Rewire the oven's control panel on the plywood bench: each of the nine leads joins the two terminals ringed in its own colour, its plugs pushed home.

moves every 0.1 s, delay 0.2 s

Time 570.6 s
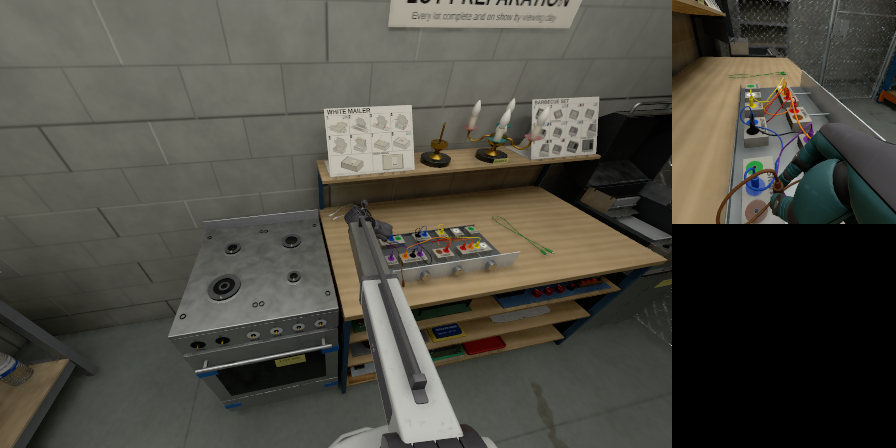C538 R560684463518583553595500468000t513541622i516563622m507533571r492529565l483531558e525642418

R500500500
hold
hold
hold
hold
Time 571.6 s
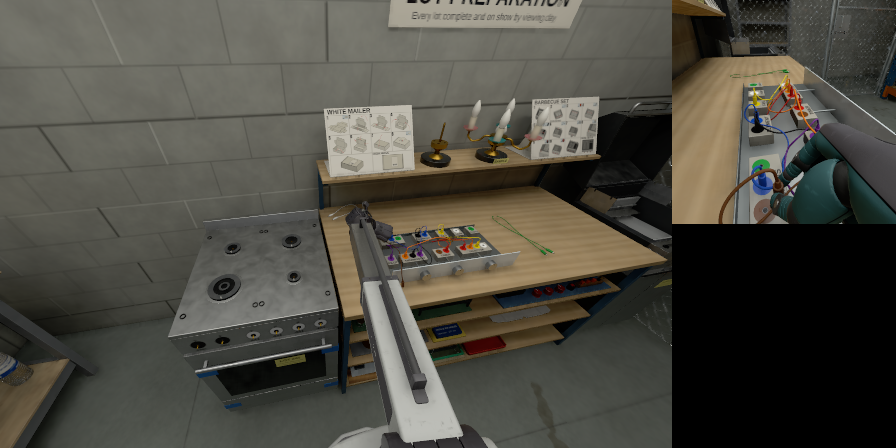C538 R561688468518580557595503467000t513542622i516563622m507533572r492530565l483531558e527646421

R501511503
R500508501501500500500
R500505500
R500503500t505517493m500499499r500500499
hold
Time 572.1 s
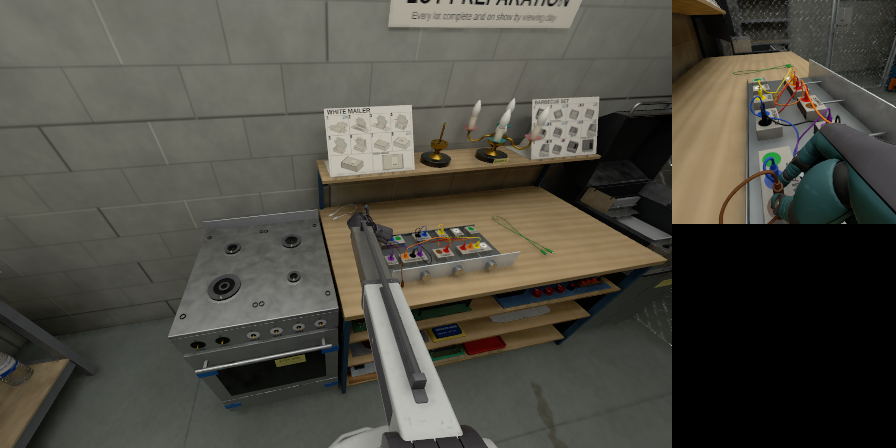C538 R562693470517578560594504468000t512542622i516562622m507533571r492529564l483530557e528650422

hold
hold
R499501500
R499502500
R499503500
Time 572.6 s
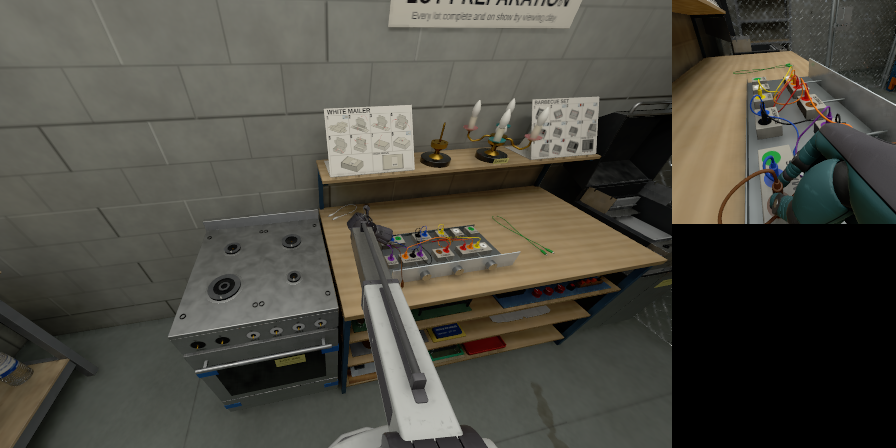C538 R562693470517578560594504468000t513541622i516562622m507533571r492529564l483530557e528651422

R500503501
R500504501t503516494i501488497
R500505500
R500506500t503518493i502487497
R500507501t504521491i503484495
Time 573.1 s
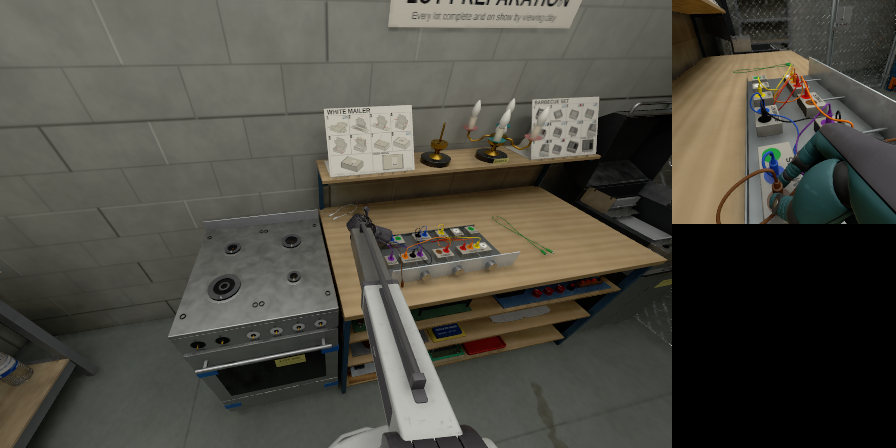C538 R562695470517578560594504467000t514541622i516562622m507533571r492529564l483530557e528652422

R500509501t503523489i503481494
R500509501t504525488i503478493
Rt504528486i504475491
R501507503t504530484i504472490
hold
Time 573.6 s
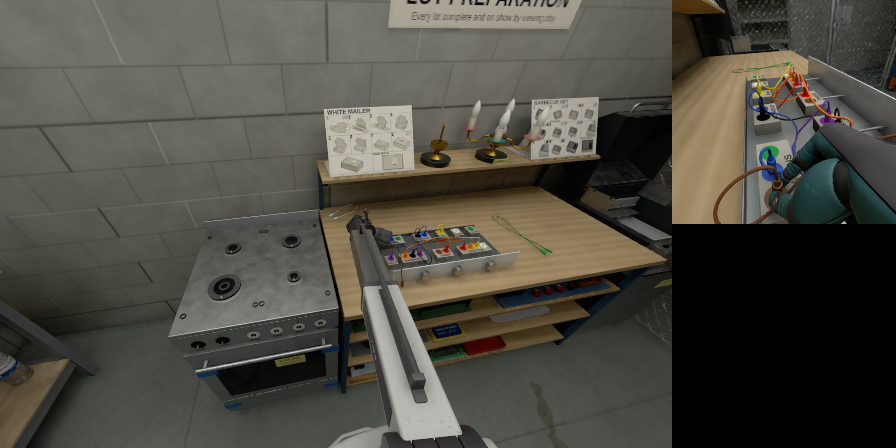C538 R562696470518578560594504468000t515543622i516563622m507533571r492529564l483530557e527654422

hold
hold
hold
R500506502t504533480i504467486
R500507502t504534479i504465485
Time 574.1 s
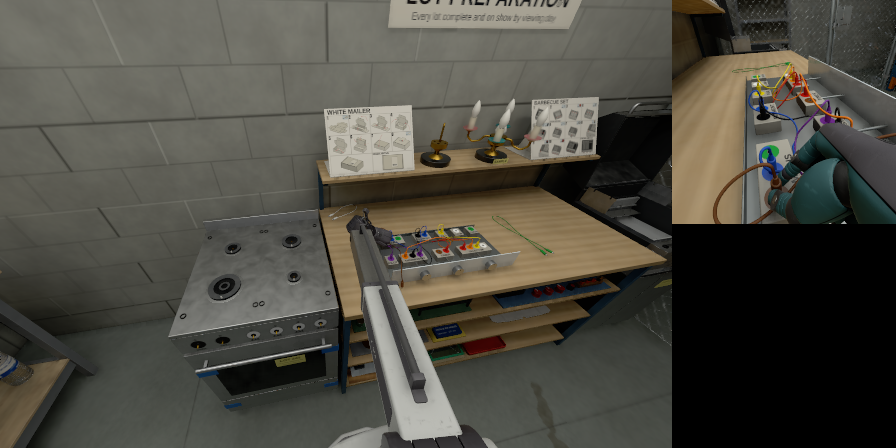C538 R562696470518578560594504467000t517543622i518563623m507533571r492529564l483530557e527654422

R500509503
R500511503
R500511503
hold
Rt503529482i505469485
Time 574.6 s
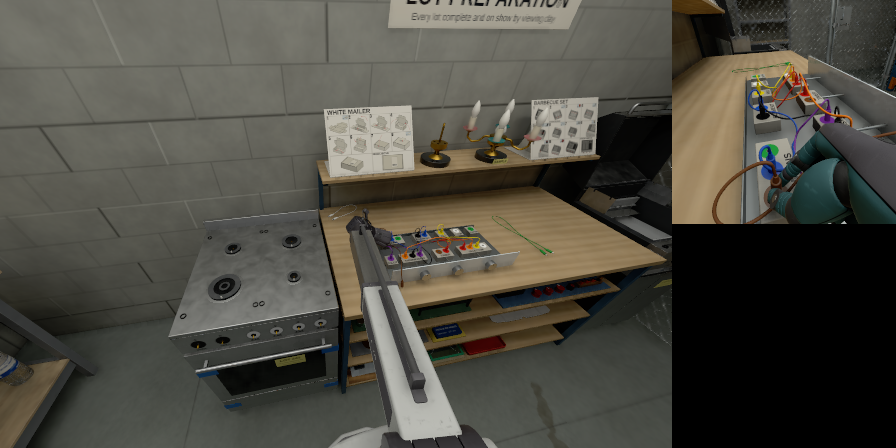C538 R561698470518578560594504467000t517549620i517558622m507533571r492529564l483530557e527656423

hold
Rt503528483i505470486l500500501
R501504504t501518489i503477491m500500502r499500502l500500502
R501503504t499499498i501492498m500500505r499500507l500501508
R501502504t498484502i499503501m500501509r499502512l501500510
R501501504t498483503i498505501m500501509l500502511
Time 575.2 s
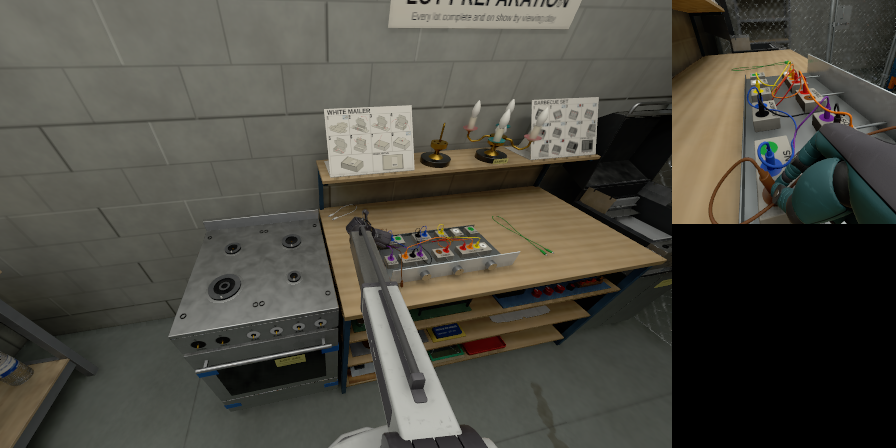C538 R561698470518578560594504467000t518549620i518559622m506534572r492529565l482530558e527655422

Rt498487502i498507501m500501506r500502507
Rm500502507
Ri499504500m500502506l500501502
hold
hold
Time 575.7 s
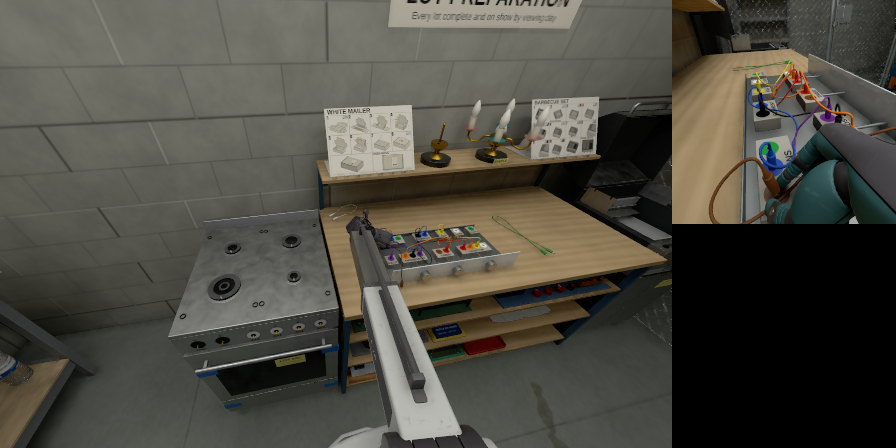C538 R561698470517578560594504467001t515533622i515564623m506535582r491532577l482532569e527655422

Ri500499500
R501499501499500500500
R503493504495500500500i500498500
R505487507491499499500
R504490505493500499500i500498499
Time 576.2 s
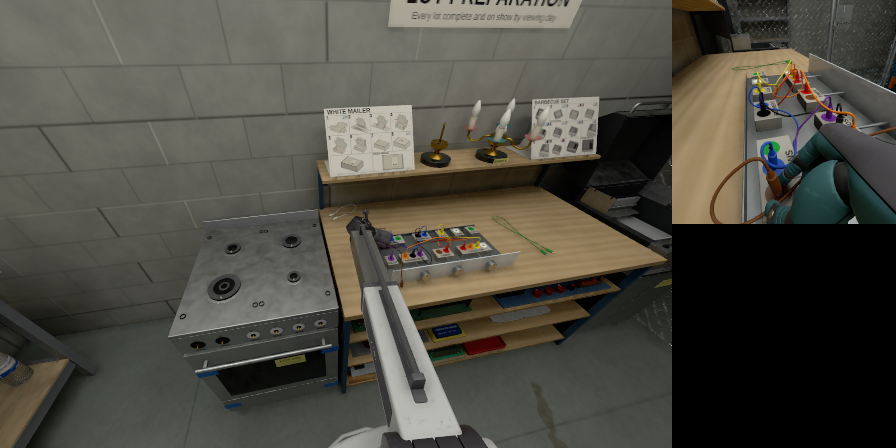C538 R562698470517578560594504467003t515532622i515566623m506536586r492532578l482532570e527655422

Ri500498500
hold
hold
hold
hold
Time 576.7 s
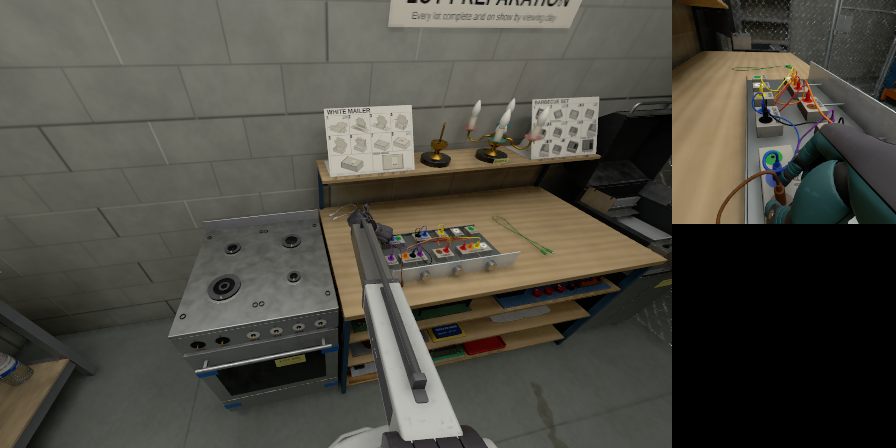C538 R563695471518583553595500467002t515532622i516563622m506536587r492532578l482532570e528651427

R499500500
hold
R500500500
hold
hold
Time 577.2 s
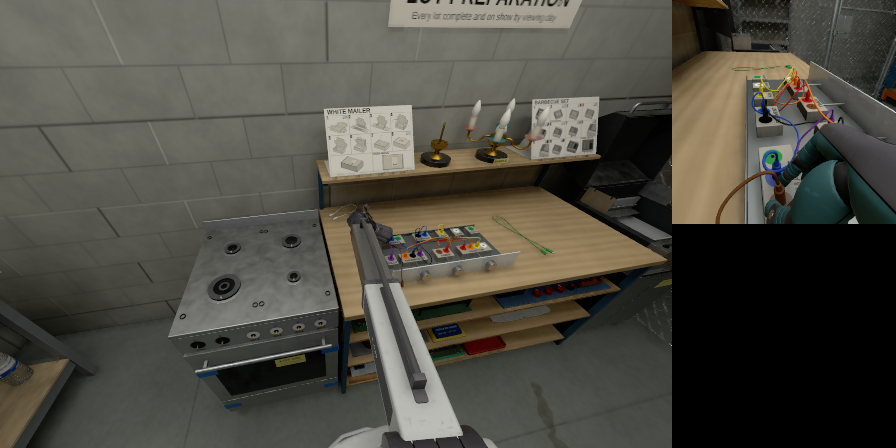C538 R563695471518583553595500467002t515532622i516563622m506536587r492532578l482532570e528651427

Rt500503500i500497499
Rt500504500i501495499
Rt500504500i501497499
Rt500504500i499505501
R500500500t500502500i499508501
Rt500503499i499503501l501500500
Rt501508497i501494499m500498496r500499496l501499498
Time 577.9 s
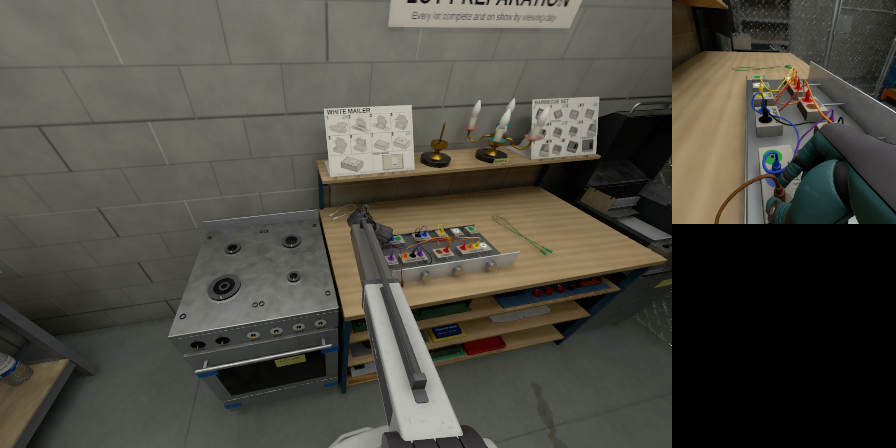C538 R563695471518583553595500467000t515536622i516561622m506536587r492532578l482532570e528651427

Rt501511496i502488498l502499496
Rt501510496m500498496r500499496
Rt501510497i502490498m500498496r500499496l502500496
Rt501511496i501489497m500498496r500499496l502500496
Rt501512496m500498496r500499496
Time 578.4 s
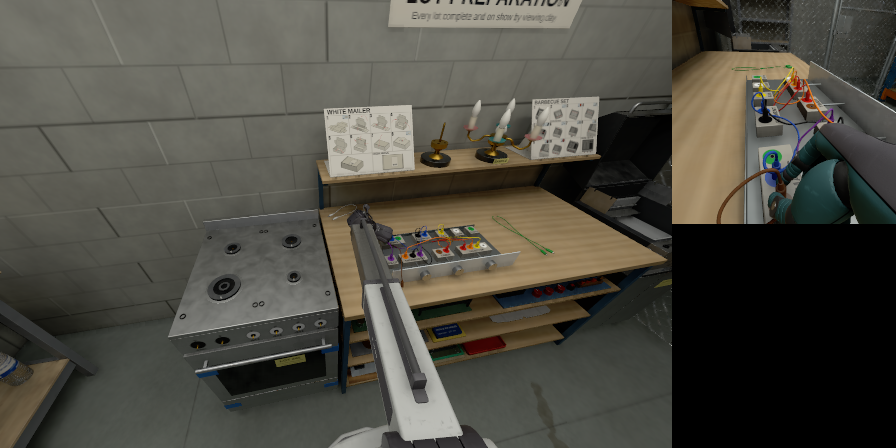C538 R563695471518583553595500467000t516540621i516562622m506535583r492531574l483531566e528651427

Rm500499496r500499496l501499496
Rm500499496r500499496l500499496
hold
Rm501499496r500499496l500500498
hold
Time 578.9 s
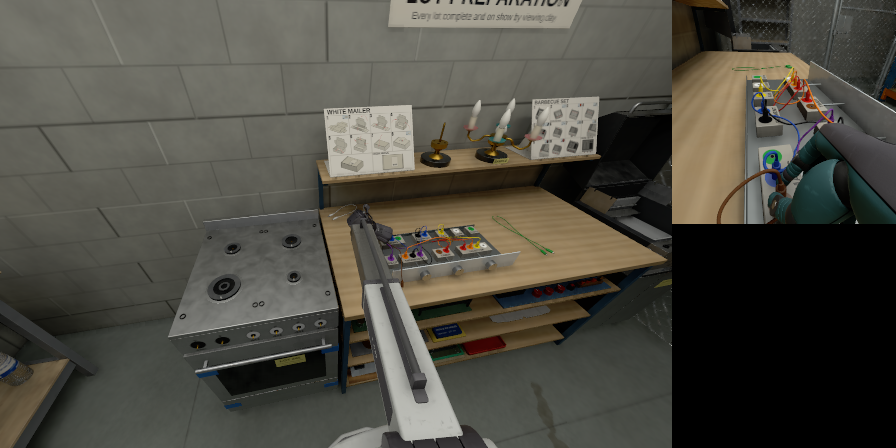C538 R563695471518583553595500467000t516540621i516562622m506533579r492529569l484530560e528651427

Rt500505498i501493499m500500501r500500501l500500502
Rt499497500i500498500m500501503r499502506l500500505
Rt499492501i500501500m500500507r499501506l499502510
Rt500492501i500501500m500501507l499501507
Rt500493500m499503507r500501503
Rt500497500r500501503l500501502
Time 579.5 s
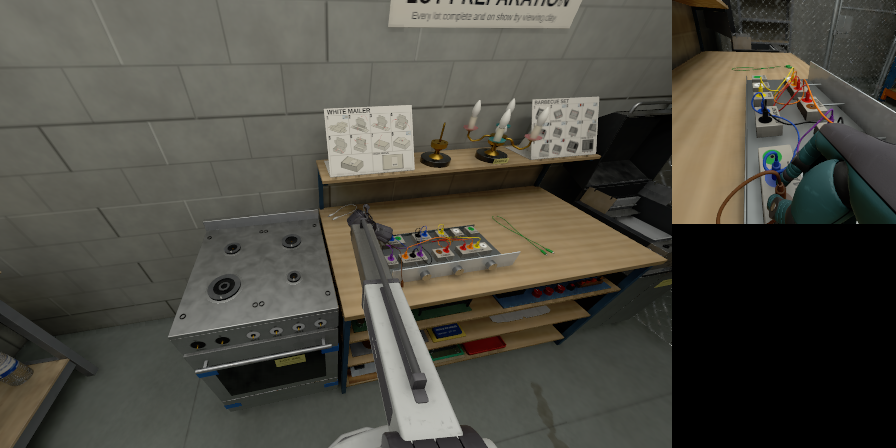C538 R563694471518583553595500467000t515535622i516562622m507533581r491530573l482531565e528651427

Rt500499500r500501503l500501502
Rt500501500r500501503l500501502
Rl500501502
Rl500501503
R500500500
R500500498
R499499497
